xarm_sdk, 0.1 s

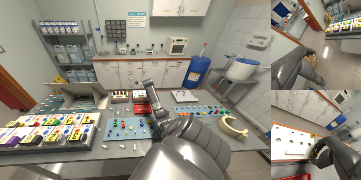R 393 -636 77, -1 0 -100, 30 -95 0, 21, tips 14 28 124, 24 64 125, 6 64 125, -10 41 57, -22 41 52. L 260 523 486, 0 0 -100, -100 0 0, 96, tips 15 12 123, 21 -106 124, 4 -106 125, -13 -107 122, -28 -104 102. Base. Head -48 38. Camera 47 -64 640, 53 -59 -61, -75 -67 0
right.set_servo_cartesian([392.5, -636.2, 76.7, -179.8, 0.4, 17.5])
right.set_gripper_position(185)
right.move_thumb(13.6, 28.4, 124.2)
right.move_index(24.0, 64.2, 125.0)
right.move_middle(6.1, 64.4, 124.5)
right.move_ring(-10.1, 41.2, 57.3)
right.move_little(-22.3, 41.1, 51.9)
left.set_servo_cartesian([259.8, 522.6, 485.8, 179.8, -0.1, -89.9])
left.set_gripper_position(850)
left.move_thumb(15.1, 12.0, 123.1)
left.move_index(21.1, -105.7, 124.2)
left.move_middle(4.0, -106.2, 125.3)
left.move_ring(-12.5, -106.9, 121.5)
left.move_little(-28.1, -104.4, 102.2)
base.move(0.0, 0.0, 0.0)
head.move(-48.2, 37.6)

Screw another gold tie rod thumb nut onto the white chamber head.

right.set_servo_cartesian([392.1, -636.7, 77.1, -179.7, -0.1, 46.3])
right.set_gripper_position(192)
right.move_thumb(14.6, 27.6, 124.2)
right.move_index(24.0, 64.5, 125.1)
right.move_middle(6.1, 63.7, 124.5)
right.move_ring(-10.1, 41.2, 58.7)
right.move_little(-21.3, 41.1, 52.9)
left.set_servo_cartesian([259.5, 522.7, 485.9, 179.8, -0.1, -89.9])
base.move(-0.1, 0.1, 0.0)
